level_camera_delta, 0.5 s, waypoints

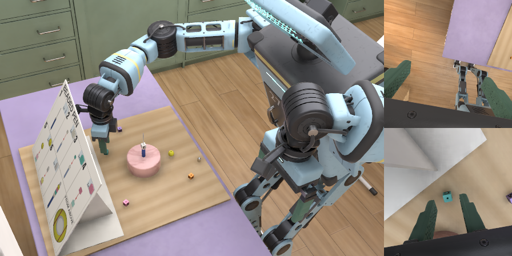R -226 1057 947, 0 100 0, 4 0 100, 36. L 206 652 484, 0 100 0, -44 0 90, 110. Base. Camera 1109, 4 71 70, 100 -6 0

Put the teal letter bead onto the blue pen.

R501527499500501500500 L500500500 B500500500
